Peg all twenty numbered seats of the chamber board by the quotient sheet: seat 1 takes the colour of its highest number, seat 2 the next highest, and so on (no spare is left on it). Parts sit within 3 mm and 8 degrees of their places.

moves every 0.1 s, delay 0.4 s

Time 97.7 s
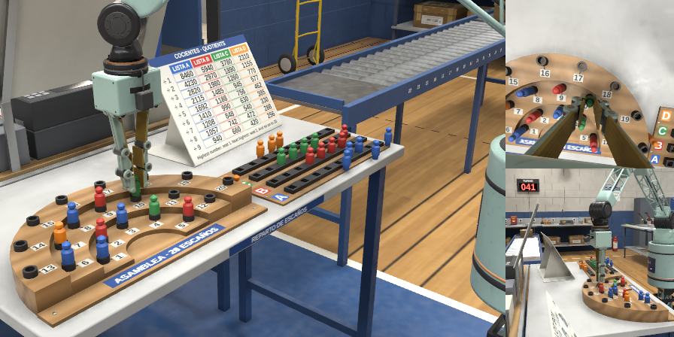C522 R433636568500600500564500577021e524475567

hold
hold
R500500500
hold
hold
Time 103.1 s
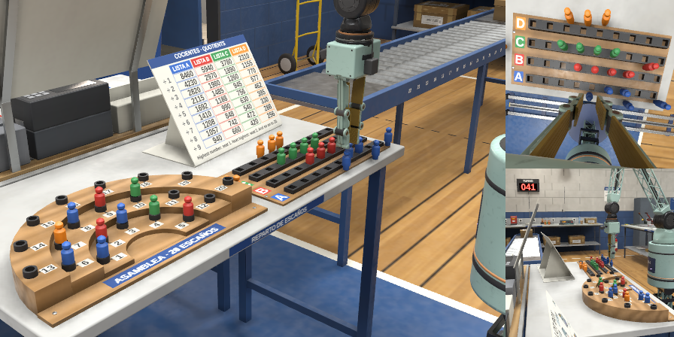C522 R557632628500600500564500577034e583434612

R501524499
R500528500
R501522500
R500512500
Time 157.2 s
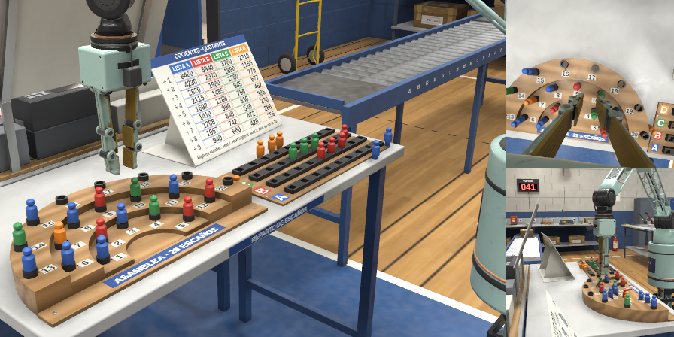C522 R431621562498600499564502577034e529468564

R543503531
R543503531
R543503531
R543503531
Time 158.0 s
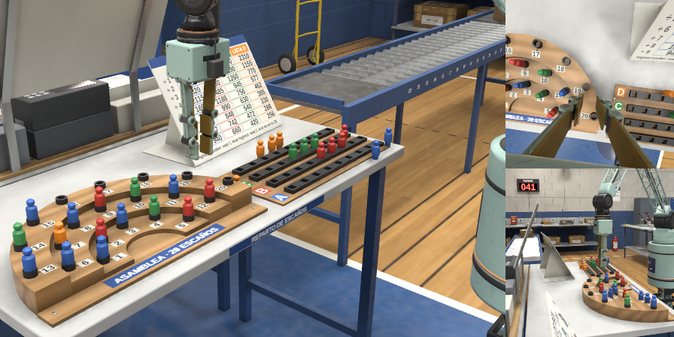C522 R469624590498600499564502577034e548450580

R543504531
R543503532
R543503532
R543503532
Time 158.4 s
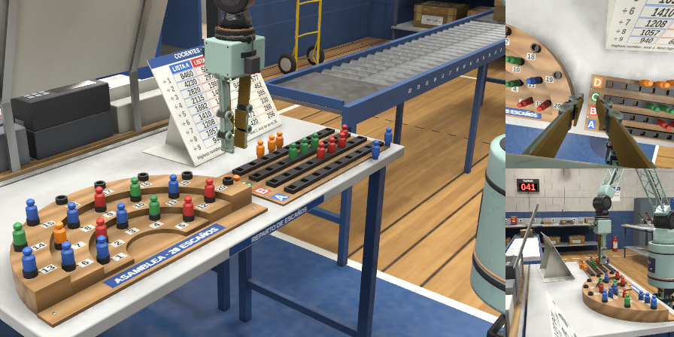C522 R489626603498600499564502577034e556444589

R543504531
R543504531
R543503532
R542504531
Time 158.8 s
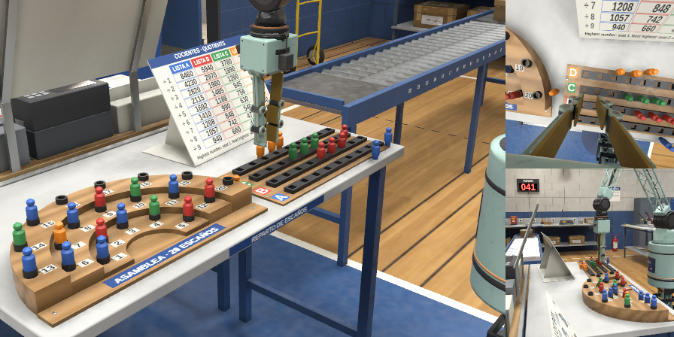C522 R508627617498600499564502577034e565440598

R539506528
R531507523
R520509516
R510509509
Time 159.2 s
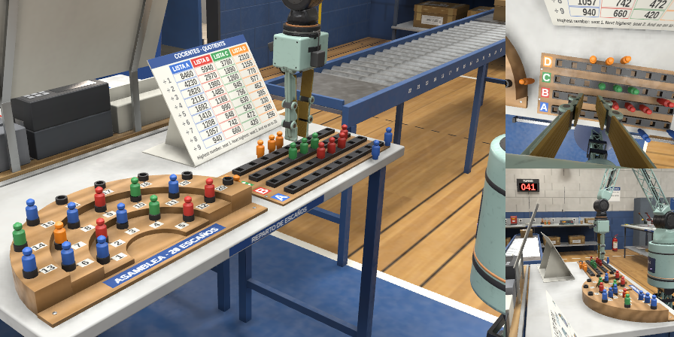C522 R527628631498600499564502577034e574437608

R503505504
R500501501
hold
hold
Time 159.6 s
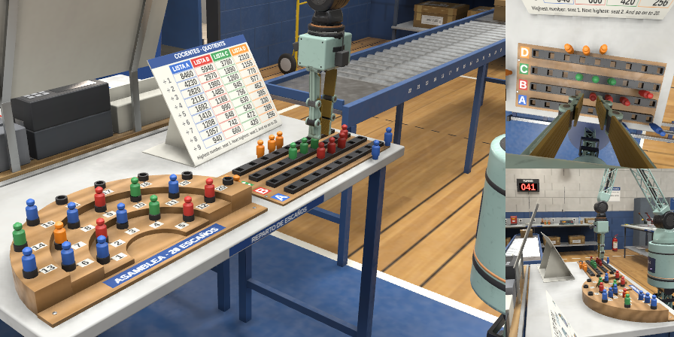C522 R541631641498600499564502577034e579437617

R500512500
R500523500
R499527500
R500521500
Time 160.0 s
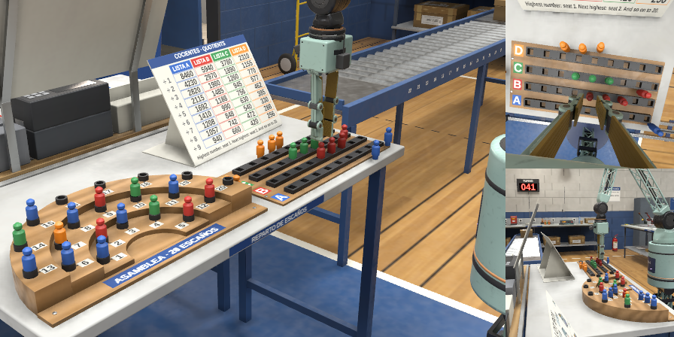C522 R542633642500600500564501577034e578438618

R500512500
R500504500
hold
hold
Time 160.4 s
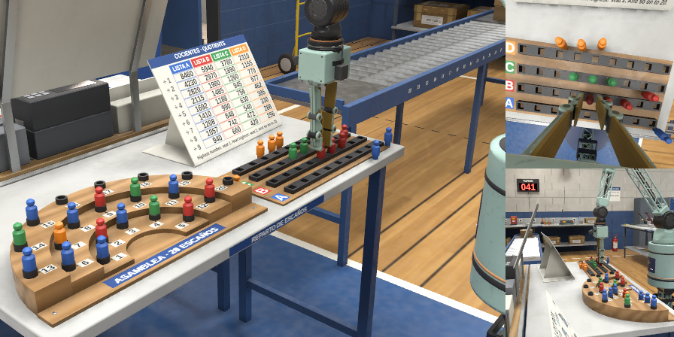C522 R542641642500600500564500577034e572444622

R500500500500500500481
hold
hold
hold
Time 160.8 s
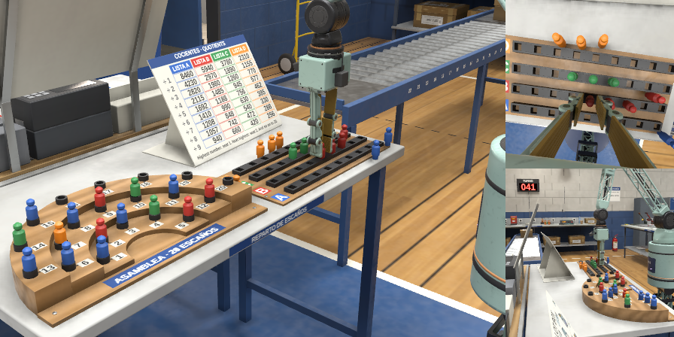C522 R542644642500600500564500577034e570446623

hold
hold
R500499500
R500493500500500500490
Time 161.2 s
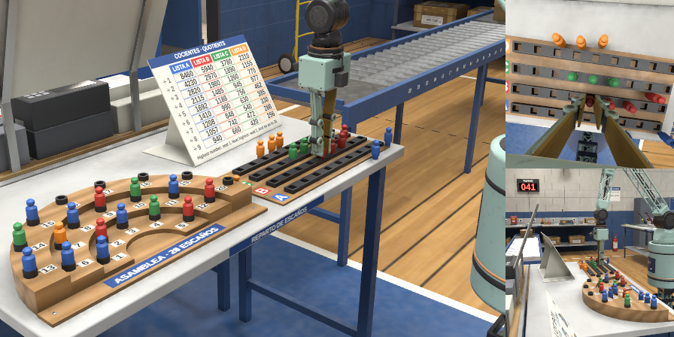C522 R542644642500600500564500577021e570446623

R500484500
R497473498
R491468495
R477475487
R464486479
R454494474
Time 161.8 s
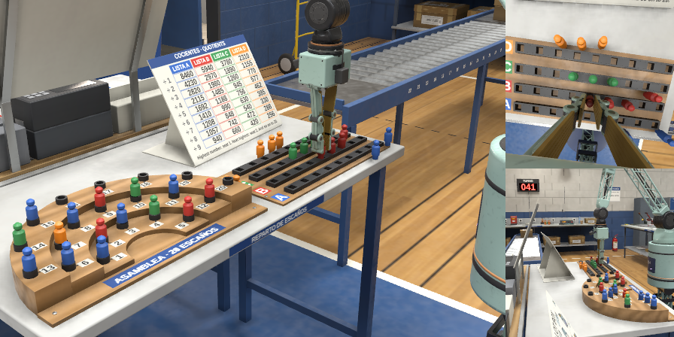C522 R542640642500600500564500577021e572443621

R452497473
R451498472
R451498471
R452498471
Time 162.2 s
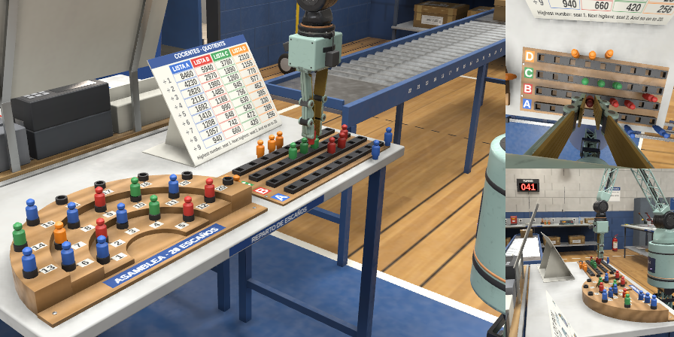C522 R533630636500600501564499577021e575438611

R452498472
R452498472
R451498472
R451498472
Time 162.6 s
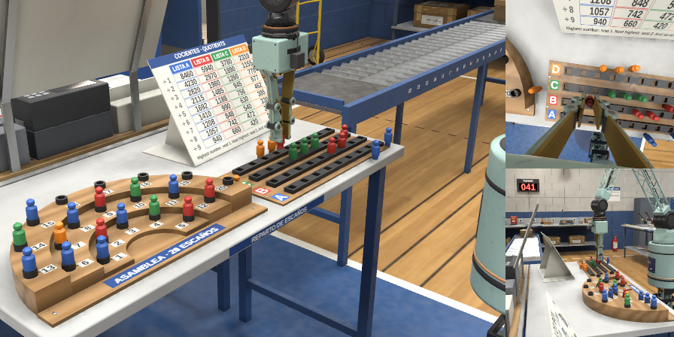C522 R512628624502600501564498577021e565441601

R452498471
R452498472
R451498472
R451499472
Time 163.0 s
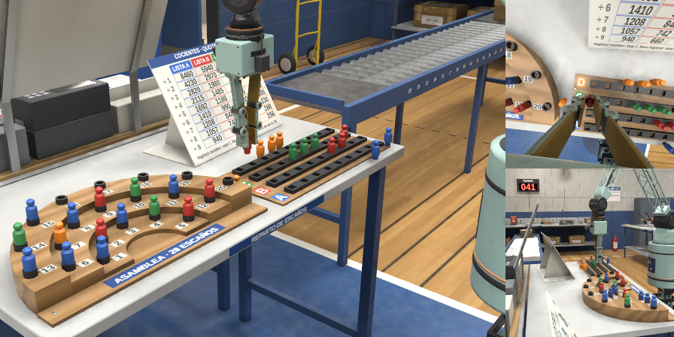C522 R491627612502600501564498577021e555446593

R451499472
R451498472
R451499472
R451499472
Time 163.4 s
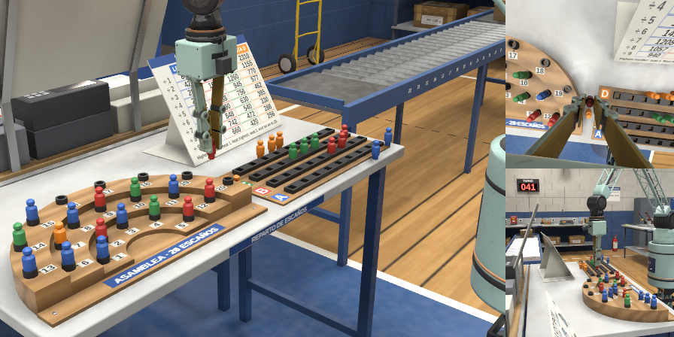C522 R470625599502600501564498577021e546453585

R451499472
R452499472
R452499472
R451499472
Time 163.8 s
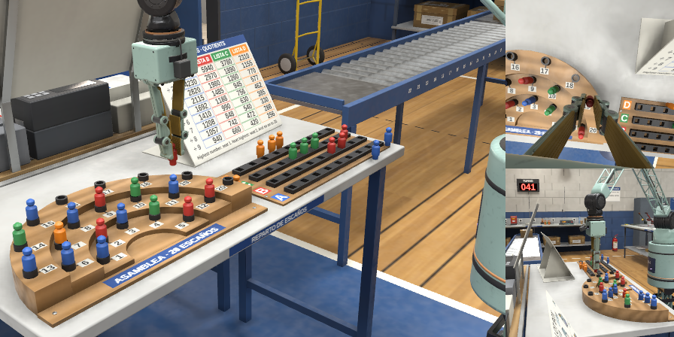C522 R449624587502600501564498577021e535462577

R451499472
R451499472
R452501473
R457505475
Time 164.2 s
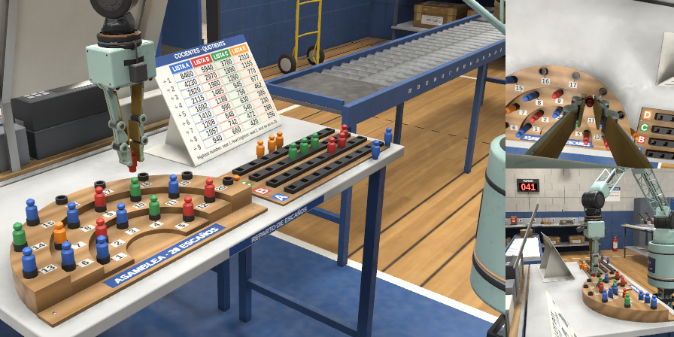C522 R428623574502600501564498577021e525474570

R463510479
R476515487
R489517495
R496511499
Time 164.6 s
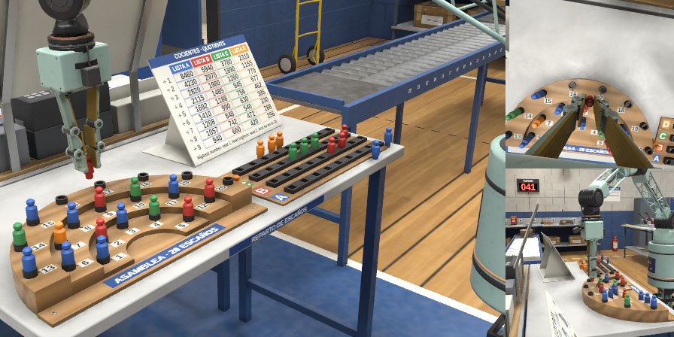C522 R407622562502600501564498577021e514491563

hold
hold
hold
hold
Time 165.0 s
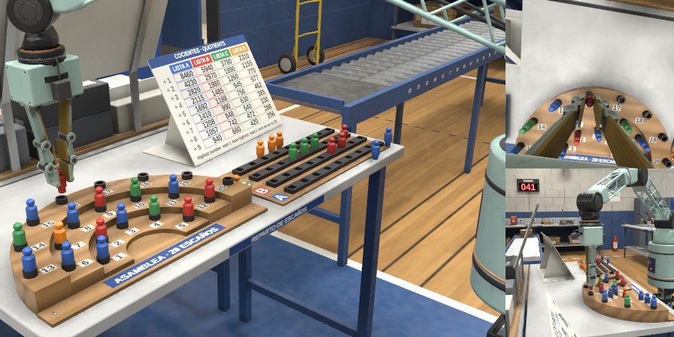C522 R396628555501600501564499577021e507504559

R501502501
R501504501
R500505501
R499504500
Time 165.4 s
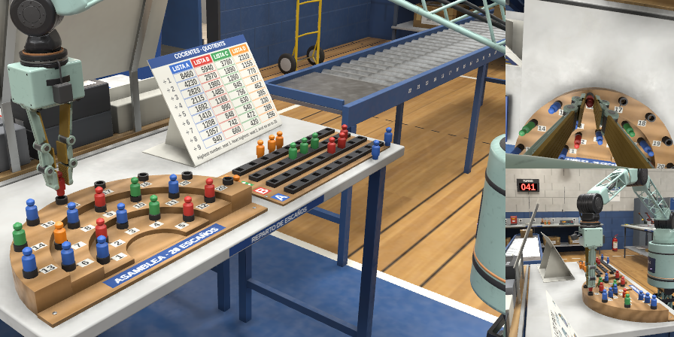C522 R396628555500600500564500577021e507503560

R500504500
R500504500
R500505500
R500506500
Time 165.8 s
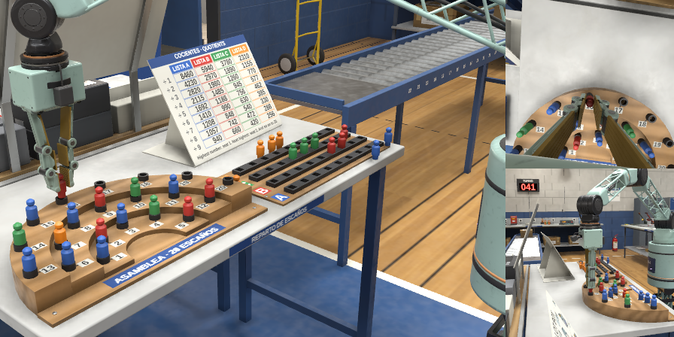C522 R396630556500600500564500577021e507504560

R501506501
R501503501
R500502500
hold
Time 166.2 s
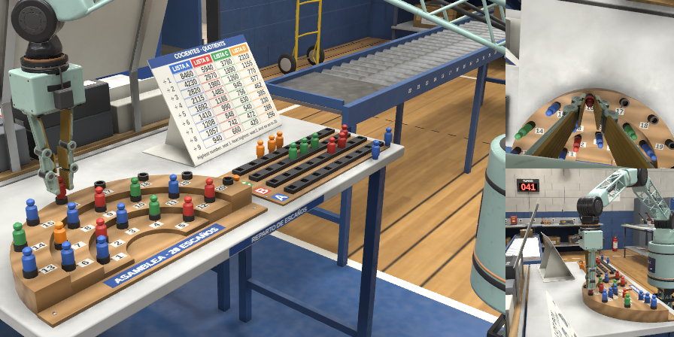C522 R396632556500600500564500577021e506504560

hold
R501501501500500500513
hold
hold
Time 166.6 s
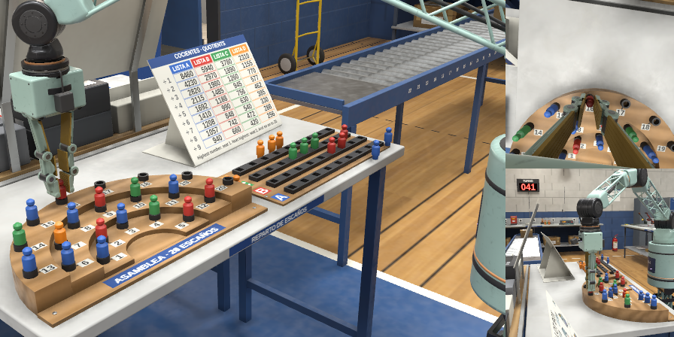C522 R396633556500600500564500577021e506505560

hold
hold
hold
R500496499
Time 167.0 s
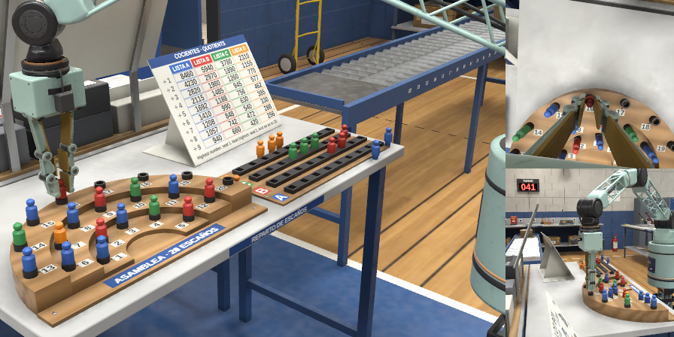C522 R396633556500600500564500577026e506505560

R500489499
R501479501
R502468503
R510469508
R521480517
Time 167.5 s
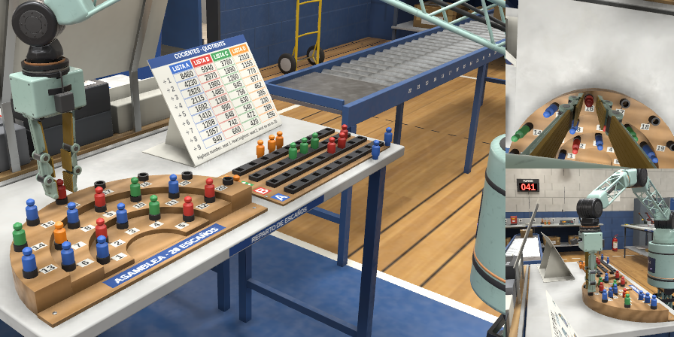C522 R396633556500600500564500577034e506505560

R531493526
R537500531
R540503534
R541503535
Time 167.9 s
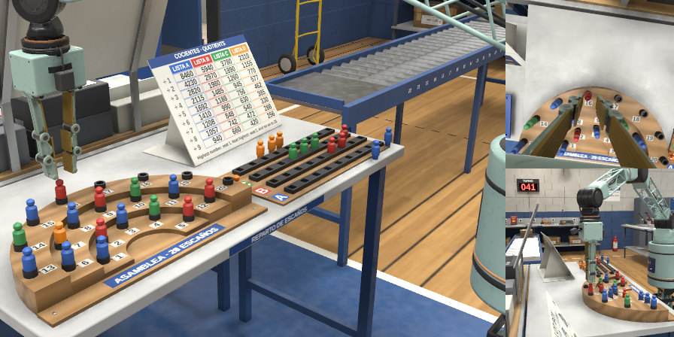C522 R398621557499600500564500577034e510497561

R541503534
R541504534
R541504534
R541504534
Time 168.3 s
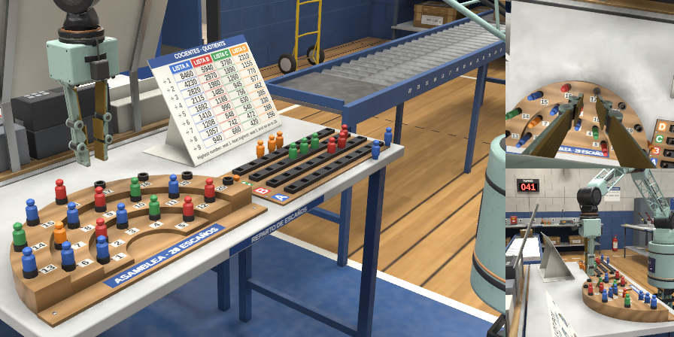C522 R413620570499600500564501577034e519481568

R541504535
R540504534
R540504534
R541504534
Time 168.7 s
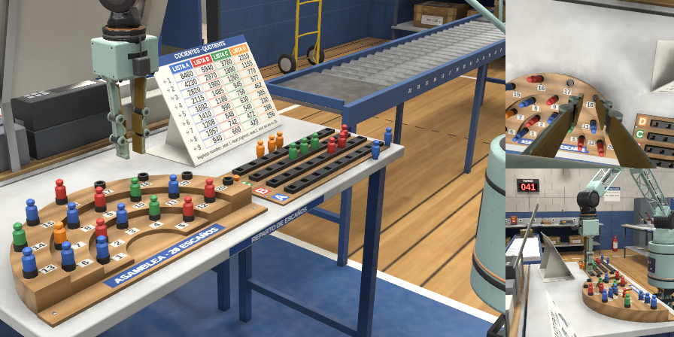C522 R431622586498600499564502577034e529469577

R540504535
R541504534
R540504534
R541504534
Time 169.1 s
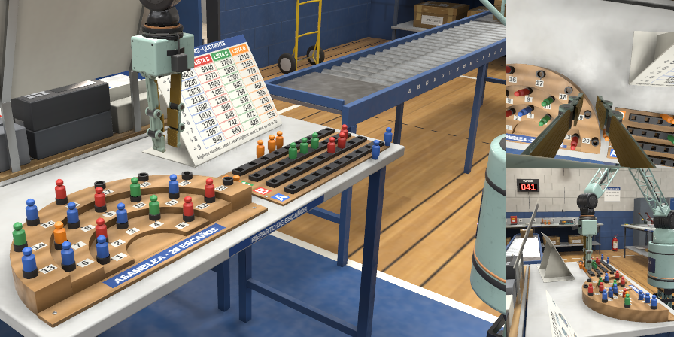C522 R449624601498600499564502577034e537461586

R540504534
R540504534
R540505535
R540504535
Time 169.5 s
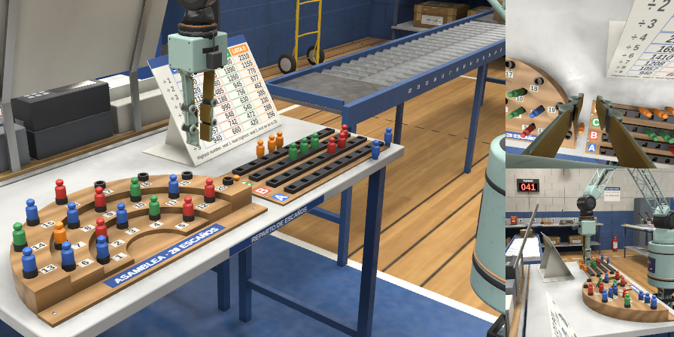C522 R467626616498600499564502577034e546455596

R539505532
R535506529
R527509523
R517510515
